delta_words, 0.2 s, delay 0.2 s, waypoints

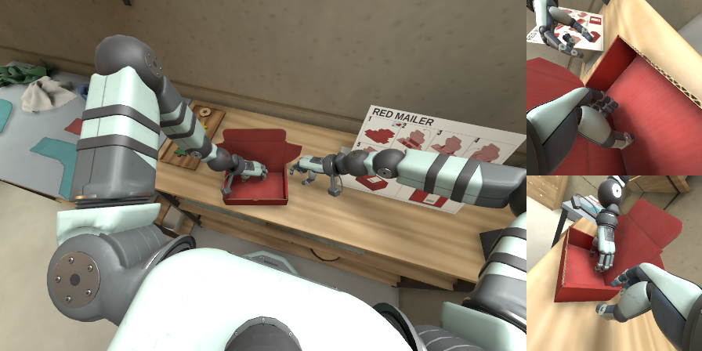R 118 576 298, -27 96 -8, -76 -15 63, 24, tips 13 15 104, 13 66 105, 5 37 62, -8 34 55. L -37 650 330, -3 99 11, -98 0 -20, 50, tips 12 -8 104, 18 -71 105, 3 -71 105, -11 -71 102. Base. Head 17 62. Camera 1462, 0 88 47, 100 0 0

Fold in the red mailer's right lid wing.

R right 12 up 4 near 3 tipnear 4 cw 8 tipleft 3 close 1t500500499i500498500m500500500r500500500 L left 1 down 11 away 3 tipaway 0 close 1t500500500i500501500m500500500r500500500 B500500499
